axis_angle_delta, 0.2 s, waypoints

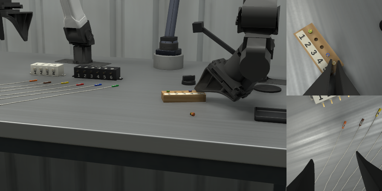R 398 -297 127, 3 2 -100, -5 100 2, 75. L 345 218 32, -18 -58 -80, -96 29 1, 10. Camera 1265 497 261, -88 -41 -26, -42 91 1

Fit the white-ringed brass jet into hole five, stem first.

right position: 0.0 0.0 0.0
left gripper: 2.2
